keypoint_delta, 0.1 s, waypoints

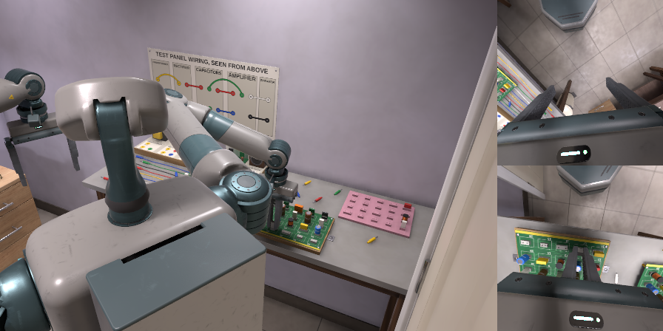R 95 797 969, 0 100 1, -90 0 43, 13. L -548 584 918, 0 100 0, -80 0 -61, 128. Base. Camera 837, 1 51 86, 100 -2 0

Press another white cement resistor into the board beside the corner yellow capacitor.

R501501501510501493486500504 L501500502500500500500500500 B500500500
